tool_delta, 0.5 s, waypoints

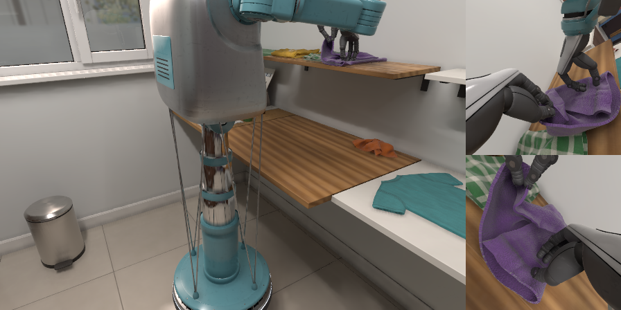R 461 148 1249, -2 100 -1, 79 2 61, 20, tips 15 30 124, 21 65 125, 4 64 125. L 425 70 1364, 35 93 -13, -86 37 34, 0, tips 17 -38 125, 22 -52 126, 3 -48 125. Base. Camera 1328, -1 41 91, 100 2 0

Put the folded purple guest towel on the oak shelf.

R483500502501500500501t499499500i500500501m500501500 L505491503500499498500t503459477i497527486m502513492 B500500500
